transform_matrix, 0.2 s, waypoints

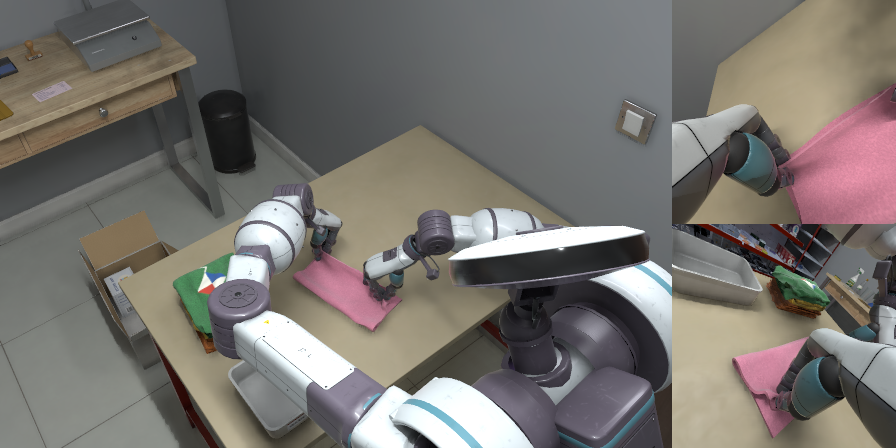R 613 -154 36, 3 2 -100, 72 69 3, 0, tips 20 47 153, 25 65 155, 5 62 154. L 834 -129 37, 2 21 -98, -16 97 20, 0, tips 22 -46 154, 30 -64 155, 6 -61 154. Base. Camera -140 536 1307, 57 -42 -70, -63 -77 -5
right matrix: -0.688 0.725 0.027 0.613 0.725 0.688 0.020 -0.154 -0.004 0.034 -0.999 0.036; gripper: 0.000; thumb: 0.020 0.047 0.153; index: 0.025 0.065 0.155; middle: 0.005 0.062 0.154
left matrix: -0.988 -0.156 0.019 0.834 -0.149 0.967 0.208 -0.129 -0.051 0.203 -0.978 0.037; gripper: 0.000; thumb: 0.022 -0.046 0.154; index: 0.030 -0.064 0.155; middle: 0.006 -0.061 0.154
base: 0.000 0.000 0.000

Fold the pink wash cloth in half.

right matrix: -0.684 0.729 0.027 0.613 0.729 0.684 0.025 -0.155 0.000 0.037 -0.999 0.034; thumb: 0.024 0.070 0.144; index: 0.029 0.048 0.148; middle: 0.006 0.058 0.151
left matrix: -0.987 -0.159 0.016 0.834 -0.152 0.966 0.210 -0.129 -0.049 0.205 -0.978 0.036; thumb: 0.023 -0.062 0.148; index: 0.029 -0.053 0.151; middle: 0.006 -0.060 0.152
